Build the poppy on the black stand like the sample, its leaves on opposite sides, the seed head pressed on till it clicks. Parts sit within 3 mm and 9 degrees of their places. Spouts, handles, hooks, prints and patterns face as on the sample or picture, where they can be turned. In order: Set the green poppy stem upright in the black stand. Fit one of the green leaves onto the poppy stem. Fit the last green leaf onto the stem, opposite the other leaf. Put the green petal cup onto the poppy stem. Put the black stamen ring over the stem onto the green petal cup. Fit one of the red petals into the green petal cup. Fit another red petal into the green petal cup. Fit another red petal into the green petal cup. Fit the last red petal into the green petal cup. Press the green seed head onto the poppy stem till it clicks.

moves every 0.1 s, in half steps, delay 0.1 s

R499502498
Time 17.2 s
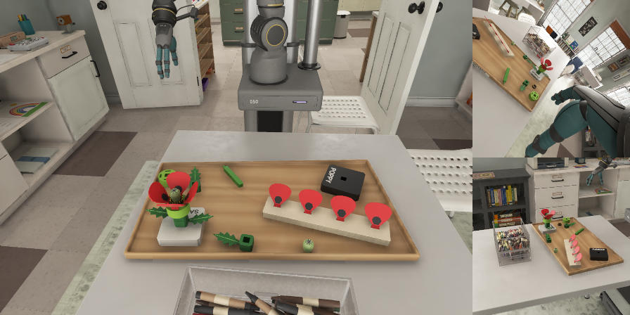C536 R448563449500600500488500401080t513490603i518589604m503590605e516491502

B505501500
B517504499
B533507499
B548510498
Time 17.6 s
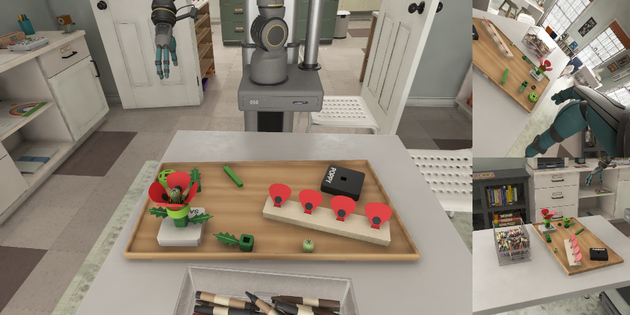C536 R448563446500600500488500401080t513490603i518589604m503590605e516491499

B556512498
B557512498
B550511499
B538508499
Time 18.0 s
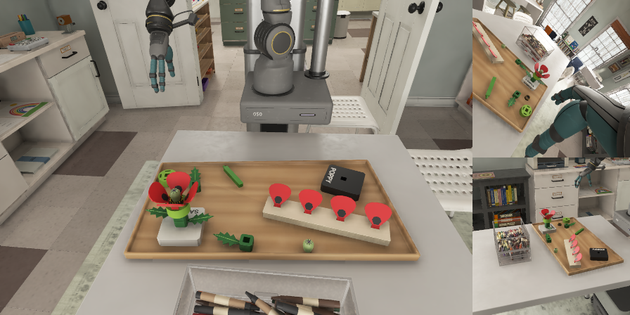C536 R450563423500600500487500401080t513490603i518589604m503590605e518491479

B522505499
R500502504
hold
hold
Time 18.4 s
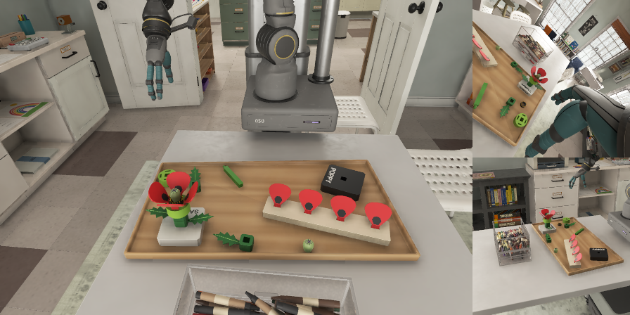C536 R450563415500600500487500401080t513490603i518589604m503590605e519491468

hold
hold
hold
R499504498
R502508493501492502500t500506501i500494501m500494500
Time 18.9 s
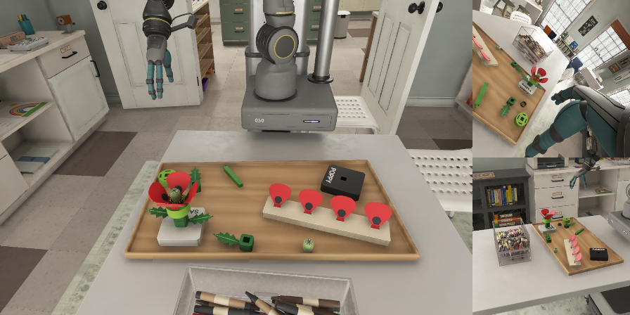C536 R450563416500600500487500401080t513490603i518589604m503590605e519491468

R504514483501484502500t500511501i500489501m500488500
R510522470500466506500t500511501i500488501m500488500
R514532458499454509500t500512500i500489500m500488500
R518542452499442509500t500511500i500489500m500488500
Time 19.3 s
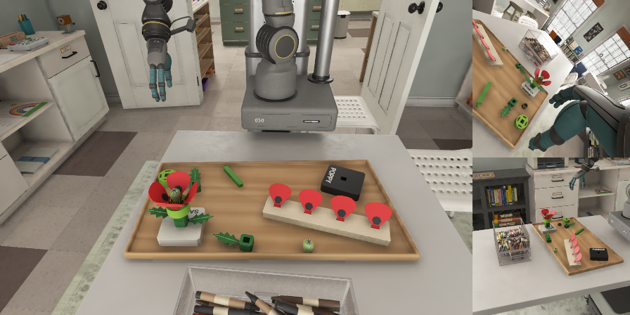C536 R451565413498600500499500400065t513500605i518577606m503578605e517491467

R521548449497438510500t500512500i500489500m500488500
R524552452497436510500t500502500i500497500m500495500
R528554457495434510500t500506500i500498500
R530556462495434510500t500501500i500497500m500498500
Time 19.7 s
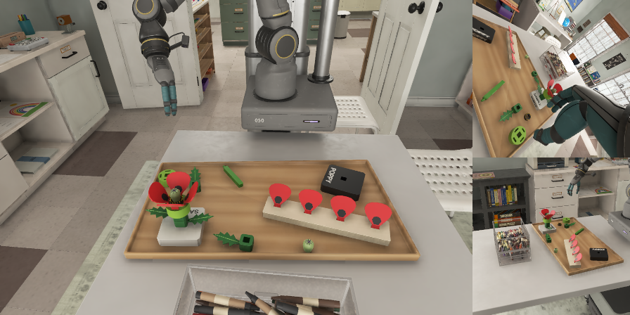C536 R454573405493600497535500406045t513510605i518568606m503567605e509493463

R532556466494434511500t500504500i500495500m500495500
R534558472493436509500t500504500
R536558477492436507500t500503500m500499500
R539560485492436507500t500509499i500494499m500498499
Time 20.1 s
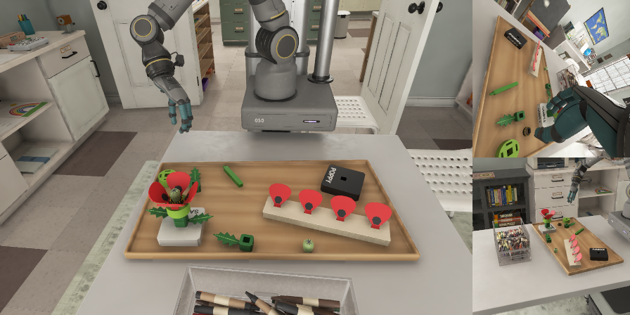C536 R460582399489599490568500426037t513514605i518564606m503563605e501496459

R539560491490434508500t500501500i500499500m500499500
R542562497490434506500m500499500
R541560501489434504500t500498500
R542560507491436504500t500499500
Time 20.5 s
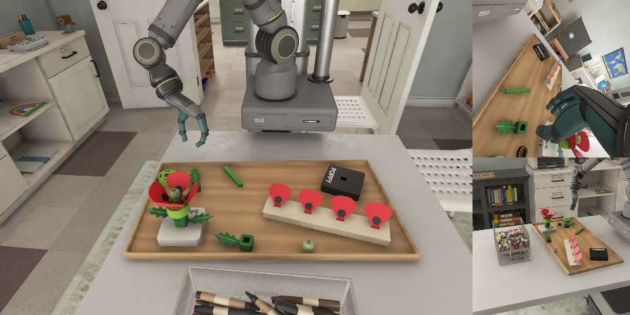C536 R467592397491598480591500457033t513517605i518562606m504562605e495499455

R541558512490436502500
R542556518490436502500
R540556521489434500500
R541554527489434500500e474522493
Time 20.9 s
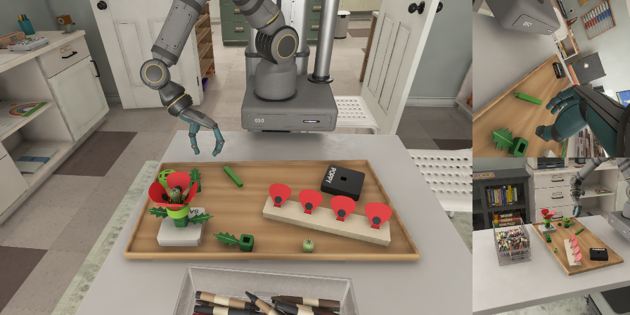C536 R474601399499596472600500495033t513516604i518562606m504562605e490504451

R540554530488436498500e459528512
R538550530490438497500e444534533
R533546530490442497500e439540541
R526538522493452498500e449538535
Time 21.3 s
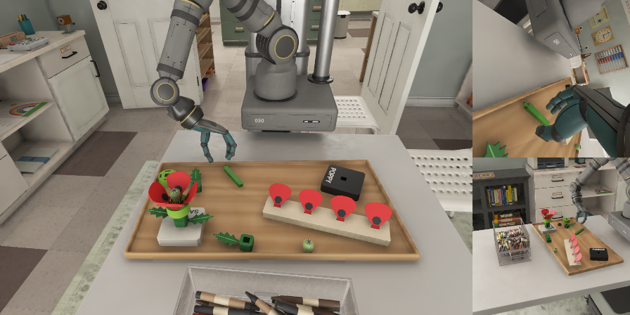C536 R481610404511594468595500532033t513516604i518562606m504562605e483509452

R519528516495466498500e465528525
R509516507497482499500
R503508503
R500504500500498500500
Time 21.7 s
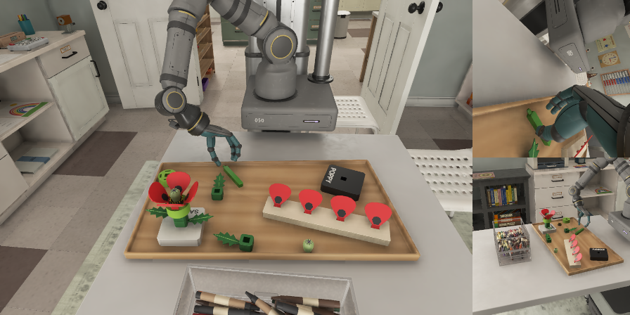C536 R485614407519593467587500550033t513516604i518562606m504562605e475515457

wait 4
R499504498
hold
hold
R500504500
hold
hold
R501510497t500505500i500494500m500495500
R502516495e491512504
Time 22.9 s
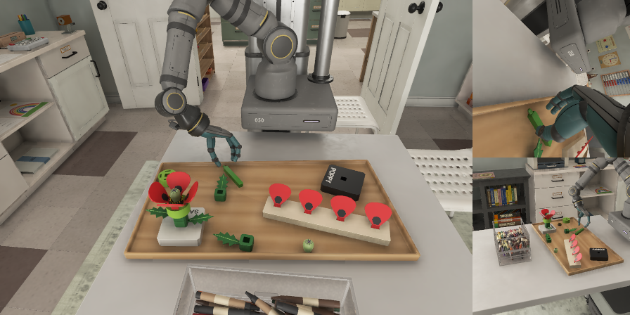C536 R485615407519593468586500550033t513516604i518562606m504562605e475515457

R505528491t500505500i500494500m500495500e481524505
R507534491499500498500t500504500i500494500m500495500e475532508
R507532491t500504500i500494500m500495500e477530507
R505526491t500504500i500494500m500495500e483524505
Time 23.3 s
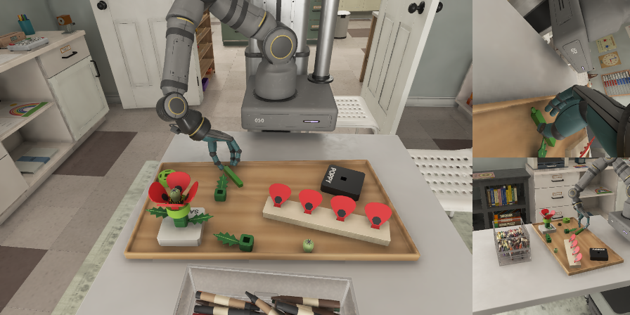C536 R485618406519593468586500550022t513521604i518555606m504557605e472519457

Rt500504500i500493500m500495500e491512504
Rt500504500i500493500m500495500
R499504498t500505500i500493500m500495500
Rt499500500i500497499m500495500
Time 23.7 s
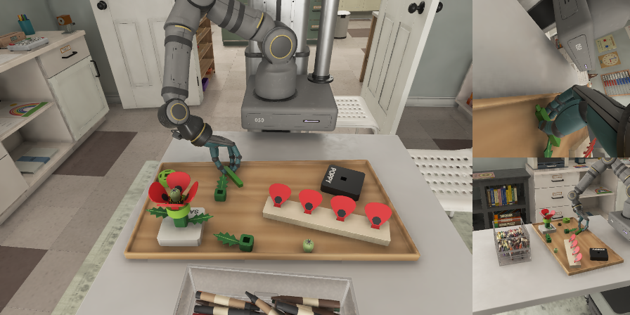C536 R486621405520592467586499550012t513525605i518549606m504551605e470522458

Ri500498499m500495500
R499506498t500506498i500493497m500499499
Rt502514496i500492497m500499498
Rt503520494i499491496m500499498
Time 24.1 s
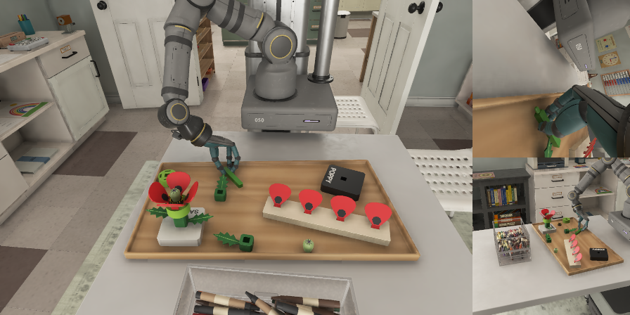C536 R486621405520592467586499550010t512523605i518545606m504546606e469522458

R503496497503502501500m500498499
R509486496506504504500t503518495e509486507
R527470492516510509500t503515496i499492497e520472501
R546460486527518515500t503513496i500494497m500498499e534456489
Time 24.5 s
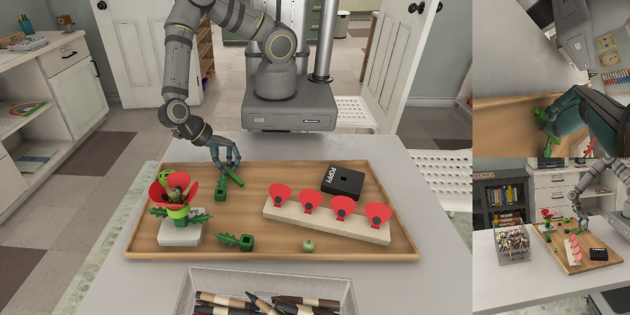C536 R486620405519593468587499550008t511525605i517544606m503547605e470522457

R568454477540528519500
R586456473549534520500t504514496
R596460471552538518500t504516495i499492497
R598462470556538517500t504517495
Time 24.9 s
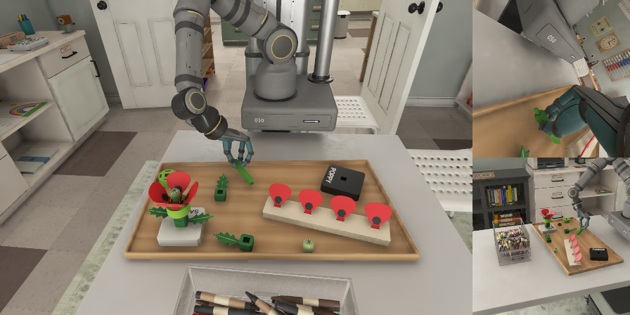C536 R496613402506599486593500537009t511525605i518544606m503547605e477514453

R598466470557538514500i499491497m500497499
R597468468558538510500
R597472468559538507500i499491496
R597474468557538503500t504516496
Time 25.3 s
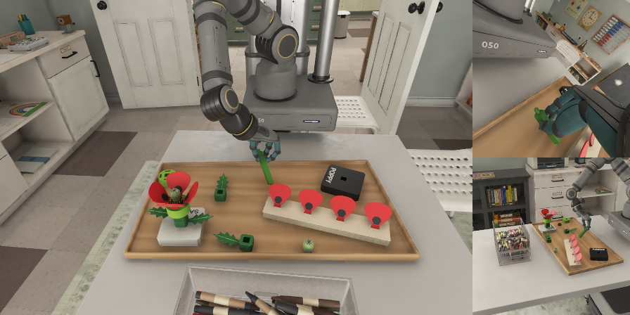C536 R512606398497598519599500515008t512525605i518544606m503547605e486511441

R595476469558538501500t504517495i498489496
R595476469557538497500
R593480470558538494500i499487495
R594482472558538490500
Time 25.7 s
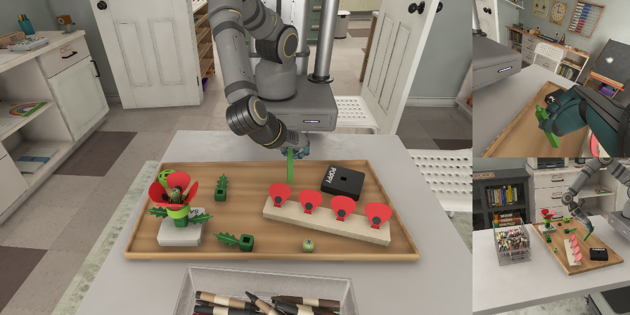C536 R529601394504586551600500493008t513527605i517547607m503548605e491516430

R594486472558538488500
R592490472556538484500
R590498473554538483500
R581508477550536480500
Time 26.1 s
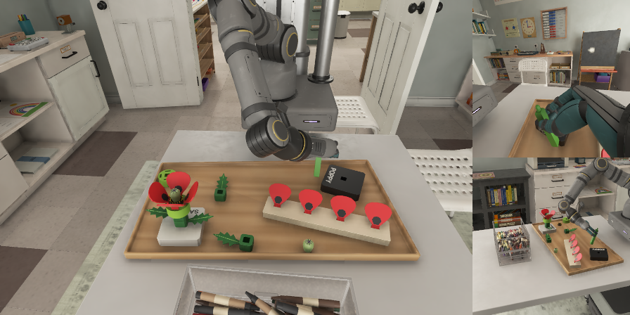C536 R546597390522564574596500471008t513527605i518546607m503548605e494524421

R564514483538530483500
R543516489527522487500
R523512493514512492500t502513496i499488496
Rt502511497i499490497m501498499
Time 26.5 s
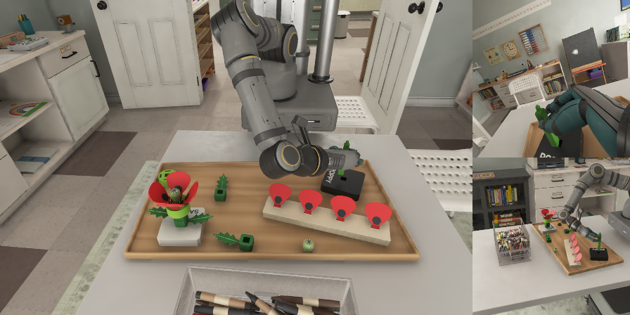C536 R559598387542541581589500454008t513527605i518546607m503548605e495533416

hold
Ri498489496
R498502501t502512496i498490496
hold
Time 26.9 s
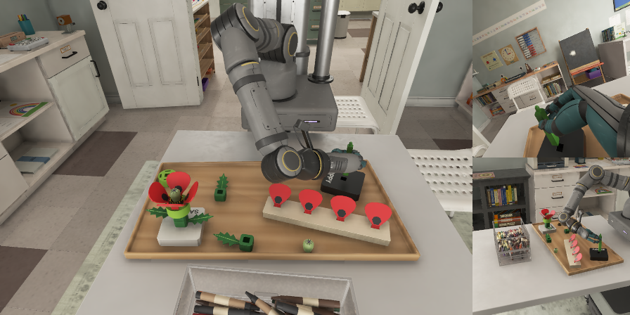C536 R560598386544537582588500452008t513526605i519546607m504548605e495535416

hold
R498504501499504503500
R498508501498508505500
R497512499497512508500
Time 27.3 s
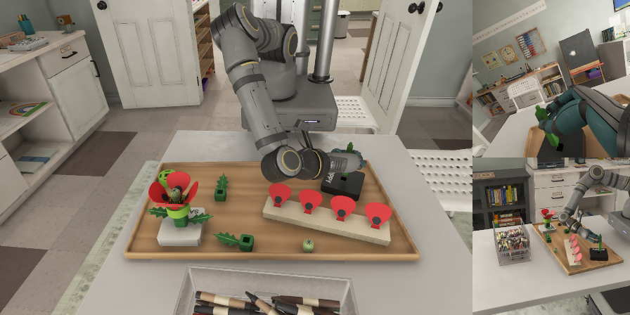C536 R560599386544538581588500452008t513526605i518546606m504548605e495534416

R497514499497514508500
R499514498497512508500
R499514498
R499516498
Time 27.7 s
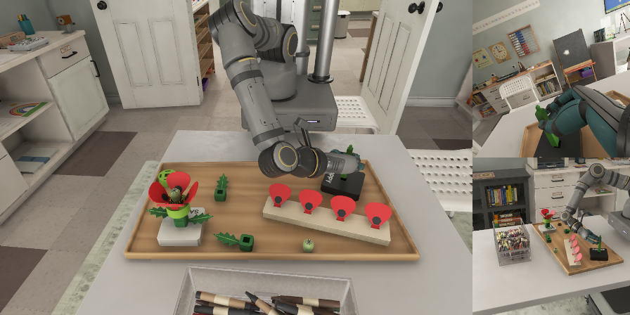C536 R560600386548541577584503446008t513526605i518546606m504548605e494532418

R497520499
R498522501
R498524501
R500522500t502513496i499489496
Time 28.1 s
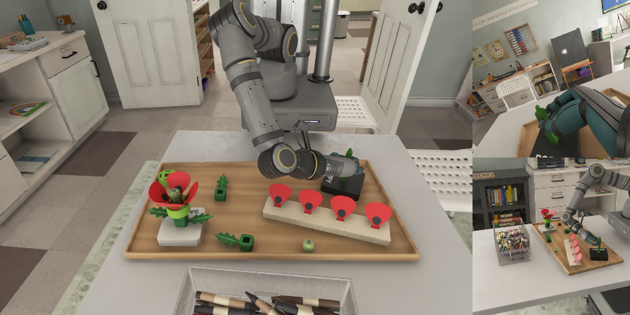C536 R560603386549542576583504445008t513526605i518546606m504548605e493533417

R500520500t501515496i499488496m500497499
Rt501516495i498487495m500496498
hold
hold
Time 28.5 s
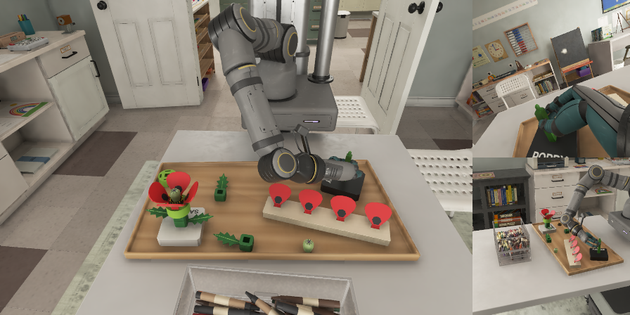C536 R560605386549542576583504445008t514527605i519547607m504548605e493535416

hold
R498508501
R499508503
R499510503
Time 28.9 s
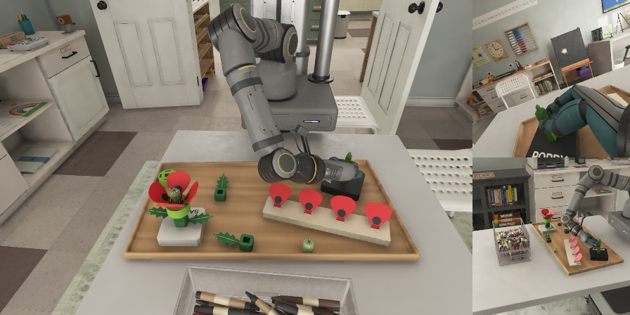C536 R560606386549542576583503445008t513527605i517547607m504548605e493535416

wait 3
Rt500508498i500493498m500498499
R498504501t499500500i500499500m500499500
Rt500499500i500501500m500501500
R500502500t500498500i499502500m500502500
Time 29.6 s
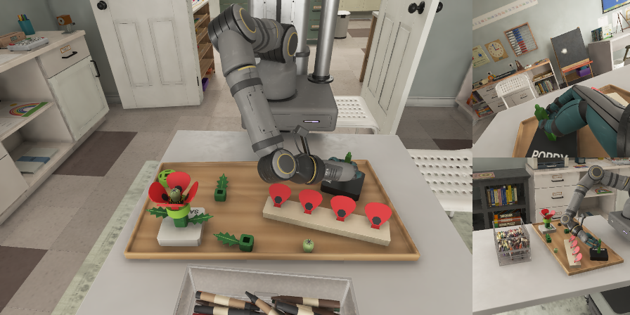C536 R560606386549542576583504445010t514526605i517548607m504548605e493535416

R496498495t500498500i499503500m500503500
R493488488t500498500i500504500m500503500
R486468480t499492499i500513499m500508500
R484444476t499488499i501521497m500513500
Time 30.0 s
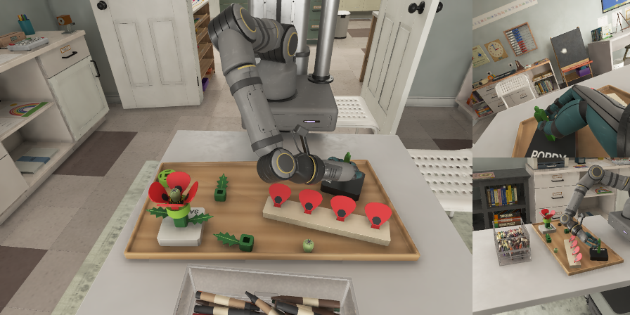C536 R559605385549542576583504445014t514523605i516548607m504551605e493535416

R489418483t499484499i501522496m500514500
R494402491t500489500i501515498m500513500
R501394502t500495500i501506500
R503398507i500501501
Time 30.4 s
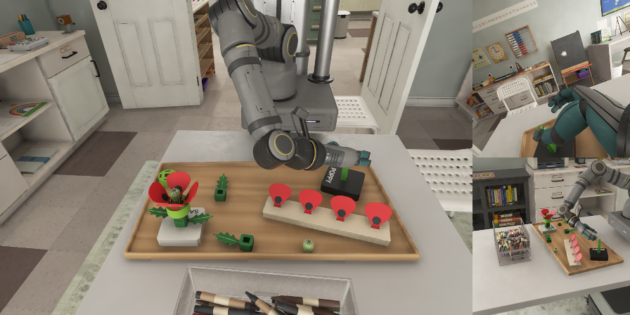C536 R557591382549543576583504445048t513508604i517570604m504567605e494528419

R506418509
R503442507
R501470504
hold
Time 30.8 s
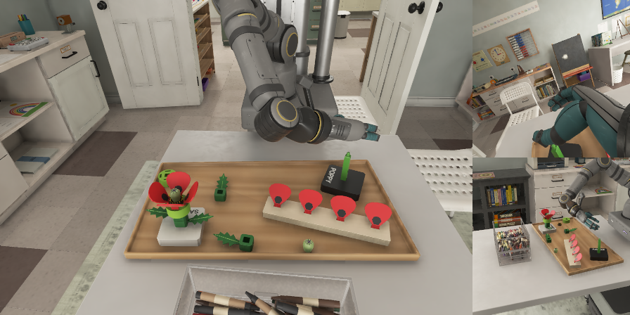C536 R558577383549543576583504445049t513508604i517570605m504570605e495519425

hold
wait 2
R501502497500502500500
R505498491498506501500
R516490481496516501500
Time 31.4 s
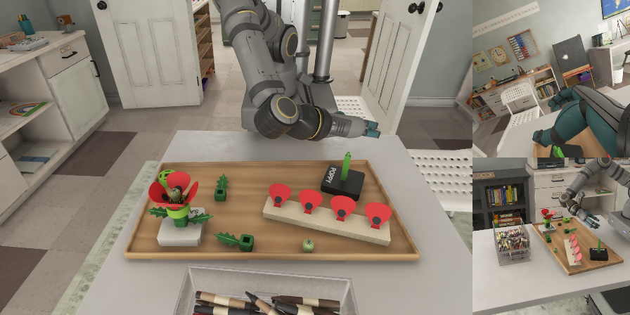C536 R558576383549542576583504445049t513508604i517570605m504570605e495518425

R527480466493530505500e519464521
R538470449490546506500e530450531
R540462433487560510500e541436544
R534456418484574515500e545430555
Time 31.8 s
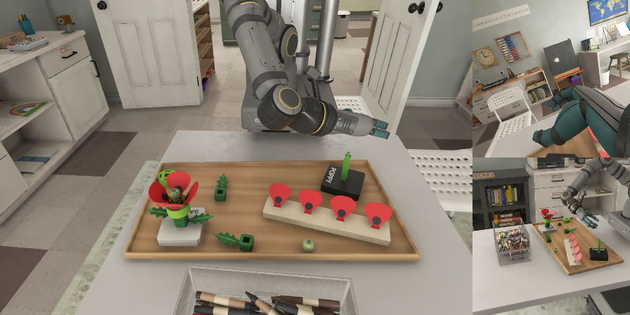C536 R562573378558546567574504433049t513508604i517570605m504570605e498514428

R519454407485588517500e555426569
R496452403487600520500e564426580
R464456409489612521500e575428593
R427460423492620524500e582434603
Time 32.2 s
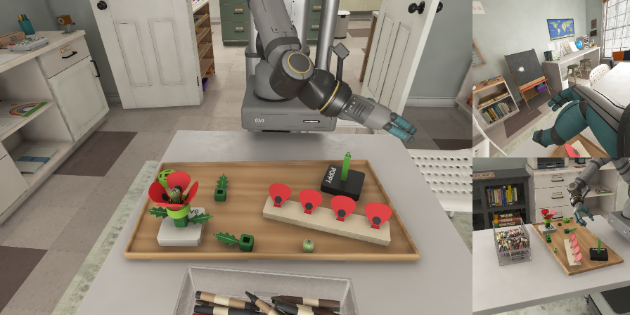C536 R567566362577557530535502406049t513508604i517570605m504570605e506502438

R368478438498628527500
R302504460504634533500
R248528494514636535500
R231544542525632535500
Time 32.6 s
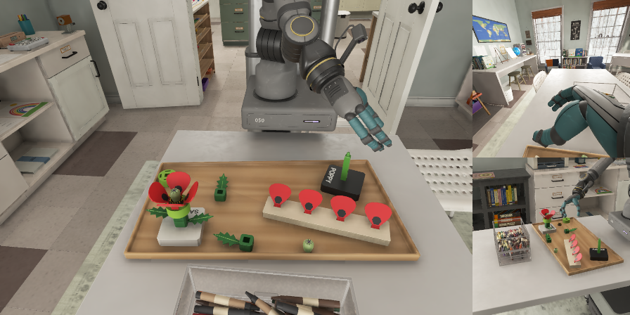C536 R548561348568568474464499407049t513508604i517570605m504570605e518493453

R245550590534626532500
R279554628543614526500
R322550649546602518500
R366544652546588512500
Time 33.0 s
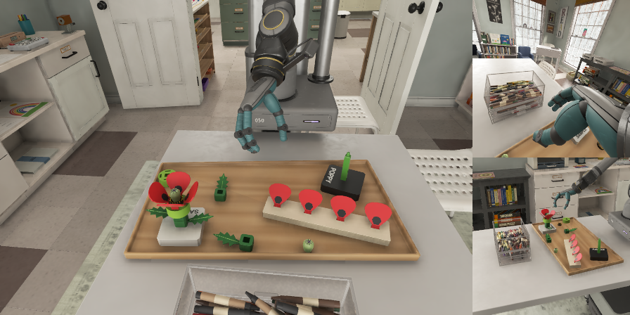C536 R504568358524584452411499455049t513508604i517570605m504570605e523491462

R407534640541572505500e526500522
R438528617533556502500
R463518586524540501500
R481514550515522500500
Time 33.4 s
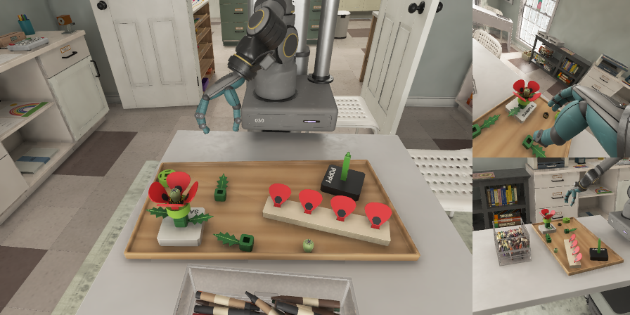C536 R484574383501595467400500499049t513508604i517570605m504570605e527491466

hold
hold
hold
hold
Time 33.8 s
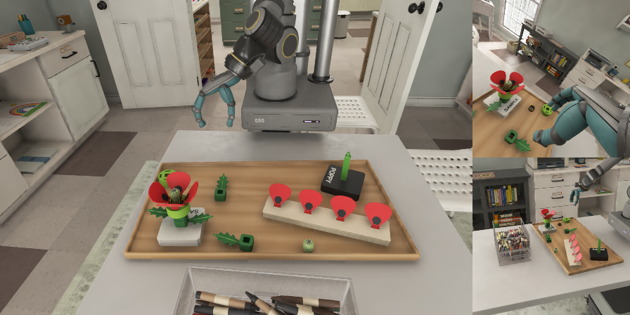C536 R482575390498596474400500509049t513508604i517570605m504570605e528491466

hold
hold
hold
R497504497
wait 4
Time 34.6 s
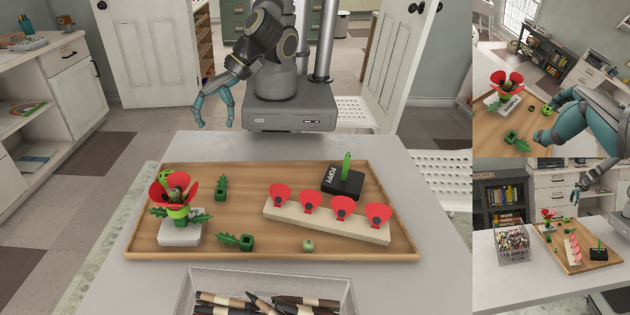C536 R482575390498596474400500509049t513508604i517570605m504570605e528491466

R499518496
R500536494
R499568487
R499594481502502499500
R497614475m499500500
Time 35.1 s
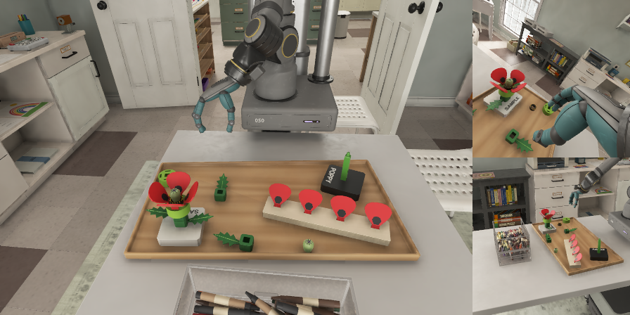C536 R482580389497597474400500509049t513508604i517570605m504570605e524491463

R496624474
R496624474
R499616475
R499594481
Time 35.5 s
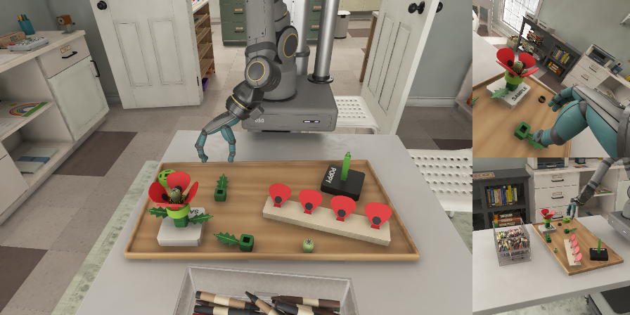C536 R481599385498597475400500510049t513508604i517570605m503570605e508497448

R499568486
R500538494
R499518496
hold
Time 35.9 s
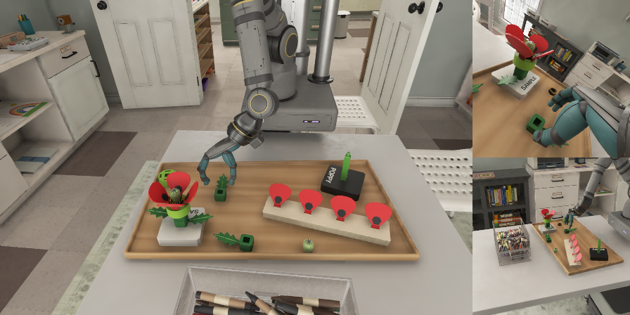C536 R481612382498597475400500510049t513508604i517570605m503570605e501504437

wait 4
R501502502
hold
hold
hold
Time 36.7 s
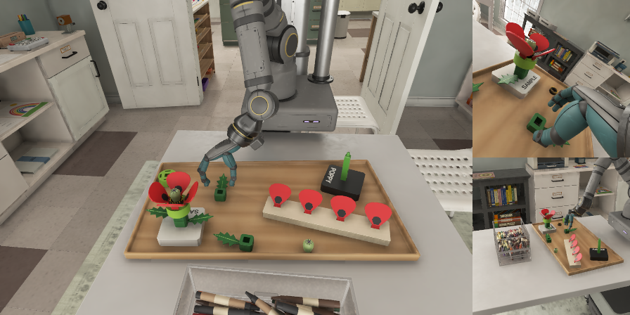C536 R481613382498597475400500510049t513508604i517570605m503570605e501505437

R499510498t500504500i500497500m500497500
R500520494t500506500i500495500m500495500
R499532492i500495500e483518483
R498538490t500505500i500495500m500495500
R499536492t500504500i500495500m500495500
